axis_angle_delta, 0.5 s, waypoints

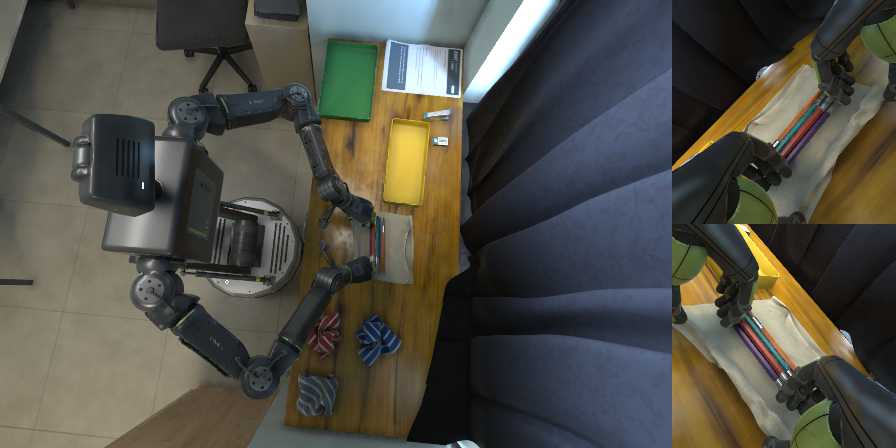R 528 -101 786, -2 3 -100, 91 41 -1, 36, tips 15 21 124, 21 72 125, 4 72 125, -13 73 121, -28 75 109. L 519 53 788, 0 -3 -100, -96 29 0, 37, tips 15 -21 124, 21 -73 126, 4 -73 125, -13 -72 122, -28 -74 109. Base. Camera 467 -190 1922, -2 20 -98, 100 8 0

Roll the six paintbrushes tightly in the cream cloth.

right position: 0.1 0.0 -1.8; thumb: 0.0 0.0 0.0; index: 0.0 0.0 0.0; middle: 0.0 -0.1 0.0; ring: 0.0 -0.1 0.0; little: 0.0 0.0 0.0
left position: 0.3 -0.1 -1.9; gripper: 2.8; thumb: 0.0 -0.3 0.0; index: 0.0 0.5 0.0; middle: 0.0 0.4 0.0; ring: 0.0 0.3 0.0; little: 0.0 0.3 0.0
base: 0.0 0.0 0.0
